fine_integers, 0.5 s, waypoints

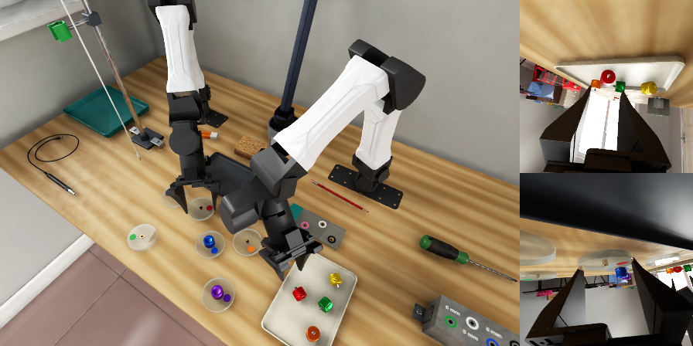R 375 -29 23, 53 44 -72, -65 76 -1, 68. L 407 245 56, 35 62 -70, -88 48 -1, 42. Camera 618 311 634, -53 -35 -77, -54 84 -1
37542,-2942,2285,-8284,22568,3249,6822,40688,24541,5577,-12306,20715,5029,4200

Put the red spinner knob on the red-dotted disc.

37543,-2944,2291,-8281,22561,3252,5822,42225,27874,1963,-12277,20738,5141,4198
